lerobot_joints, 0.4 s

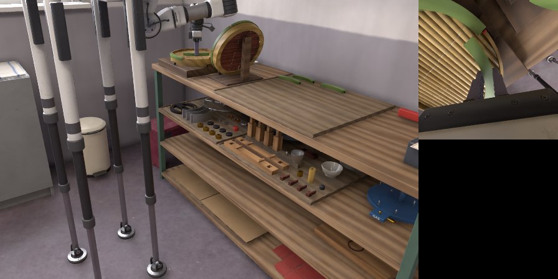R joints 20 100 -98 102 -81 80 113, 678 260 933, 0 0 -100, -54 -84 0, 19. Torso joints 672. Base. Camera -475 -1333 1365, 55 71 -44, 79 -61 2
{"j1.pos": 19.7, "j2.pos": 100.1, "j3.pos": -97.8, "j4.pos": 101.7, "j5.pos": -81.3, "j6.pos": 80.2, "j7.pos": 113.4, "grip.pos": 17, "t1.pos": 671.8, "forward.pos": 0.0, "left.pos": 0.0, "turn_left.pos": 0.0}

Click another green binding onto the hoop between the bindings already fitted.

{"j1.pos": 19.8, "j2.pos": 100.1, "j3.pos": -97.8, "j4.pos": 101.5, "j5.pos": -81.3, "j6.pos": 80.2, "j7.pos": 113.1, "grip.pos": 9, "t1.pos": 671.8, "forward.pos": 0.0, "left.pos": 0.0, "turn_left.pos": 0.0}
